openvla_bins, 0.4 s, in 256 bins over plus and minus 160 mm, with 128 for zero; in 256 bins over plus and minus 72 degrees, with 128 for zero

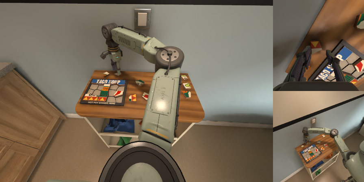R -135 -145 713, 0 67 74, 51 64 -58, 47. Base. Camera 1341, 0 -66 -75

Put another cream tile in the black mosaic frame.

129 130 138 128 124 124 101 128 128 128
